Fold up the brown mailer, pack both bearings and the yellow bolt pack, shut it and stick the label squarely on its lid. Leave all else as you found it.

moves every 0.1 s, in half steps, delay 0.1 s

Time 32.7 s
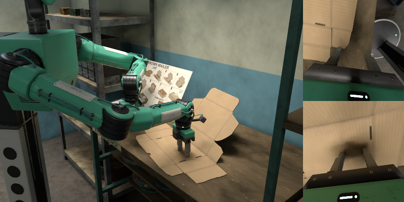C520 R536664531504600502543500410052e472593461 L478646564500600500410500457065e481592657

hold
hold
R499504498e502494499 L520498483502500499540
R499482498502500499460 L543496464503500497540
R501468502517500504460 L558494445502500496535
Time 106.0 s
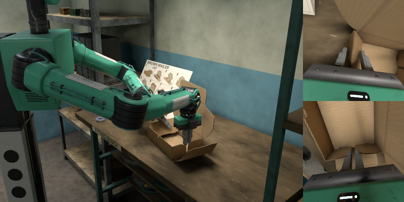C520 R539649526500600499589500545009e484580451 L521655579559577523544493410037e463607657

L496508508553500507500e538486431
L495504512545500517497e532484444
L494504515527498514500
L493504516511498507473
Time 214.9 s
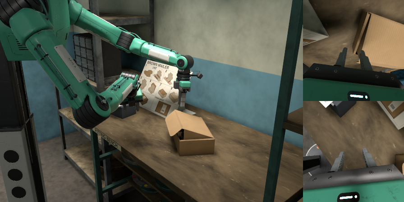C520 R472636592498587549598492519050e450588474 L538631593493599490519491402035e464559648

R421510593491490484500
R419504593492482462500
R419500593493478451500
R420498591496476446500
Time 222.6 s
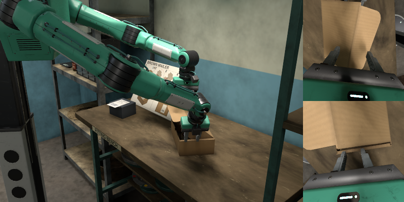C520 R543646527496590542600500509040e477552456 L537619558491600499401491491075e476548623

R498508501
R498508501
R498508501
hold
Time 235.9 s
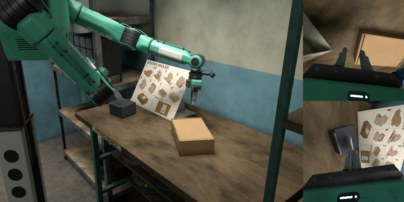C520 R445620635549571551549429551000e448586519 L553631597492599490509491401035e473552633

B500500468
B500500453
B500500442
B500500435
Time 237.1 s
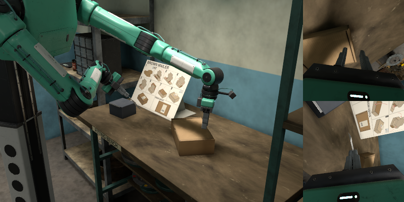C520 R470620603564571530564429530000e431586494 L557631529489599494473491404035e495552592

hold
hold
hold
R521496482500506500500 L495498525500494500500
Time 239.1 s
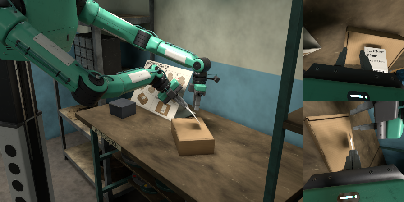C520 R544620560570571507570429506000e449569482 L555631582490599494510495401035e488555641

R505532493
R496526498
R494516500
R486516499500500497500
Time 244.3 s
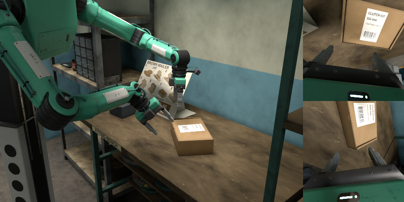C520 R515629527561579511579439504101e430573441 L532619580496600494509494401110e480551660

R492464438503500519500 L500468552498500494500
R495474457501500517500 L500478537498500494500
R498484479499498511500 L500486518
R498494491 L500494506499500498500
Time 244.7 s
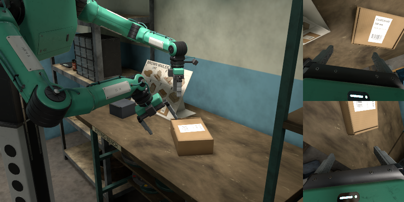C520 R514622516550586512586449504110e431567434 L533613590501600492509492401110e476547668

R497498497501500502500
hold
hold
hold
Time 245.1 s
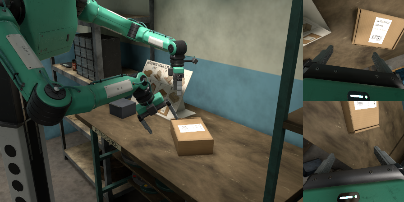C520 R514622515549586513587450504110e431567434 L533612590501600491509491401110e476547668

hold
L499498498
hold
L497498497
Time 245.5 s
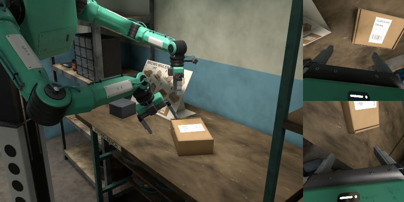C520 R514622515549586513587450504110e431567434 L533612590501600491509491401110e476547668

L497498497
hold
hold
hold
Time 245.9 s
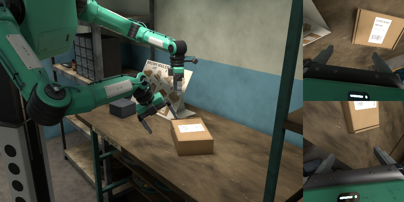C520 R514622515549586513587450504110e431567434 L533613590501600491509491401110e476547668

done
